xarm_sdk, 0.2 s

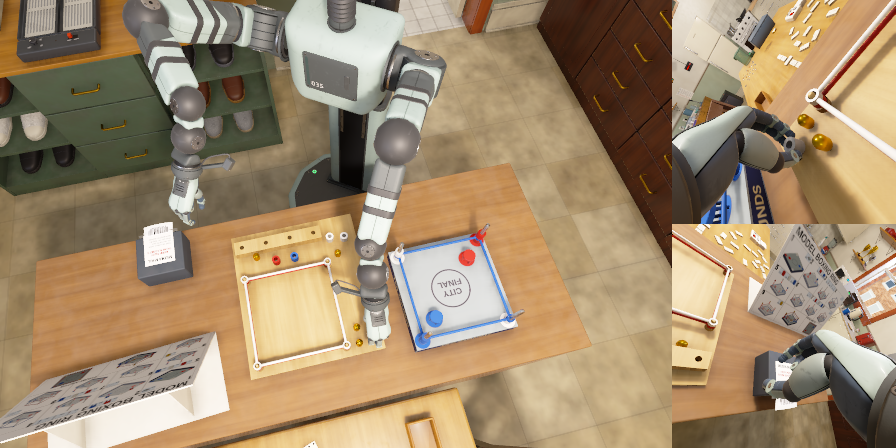R 563 -171 193, 0 1 -100, 100 0 0, 18, tips 13 18 104, 13 61 105, 5 36 62, -8 34 56. L 639 311 30, 0 0 -100, -84 -54 0, 15, tips 13 -26 104, 20 -53 105, 5 -52 105, -8 -34 55. Base. Camera 846 311 1137, -37 -16 -92, -37 93 -1
right.set_servo_cartesian([562.7, -170.7, 193.0, 179.7, -0.3, 89.7])
right.set_gripper_position(192)
right.move_thumb(12.8, 17.6, 104.3)
right.move_index(12.8, 60.6, 105.0)
right.move_middle(5.4, 36.2, 61.8)
right.move_ring(-8.4, 34.2, 55.6)
left.set_servo_cartesian([639.4, 310.7, 30.0, 180.0, 0.0, -57.3])
left.set_gripper_position(155)
left.move_thumb(12.6, -25.5, 104.4)
left.move_index(19.9, -53.1, 105.1)
left.move_middle(4.9, -52.5, 105.2)
left.move_ring(-8.4, -33.9, 54.7)
base.move(0.0, 0.0, 0.0)

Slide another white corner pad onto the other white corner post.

right.set_servo_cartesian([562.6, -170.7, 193.0, 179.8, -0.3, 89.7])
right.set_gripper_position(196)
right.move_thumb(13.3, 17.9, 104.2)
right.move_middle(5.4, 36.3, 62.0)
right.move_ring(-8.3, 34.4, 55.1)
left.set_servo_cartesian([639.5, 310.7, 29.8, 180.0, 0.0, -57.3])
left.set_gripper_position(5)
left.move_thumb(13.3, -36.5, 101.2)
left.move_index(19.4, -47.5, 103.9)
left.move_middle(4.9, -47.9, 103.0)
left.move_ring(-8.4, -33.9, 52.3)
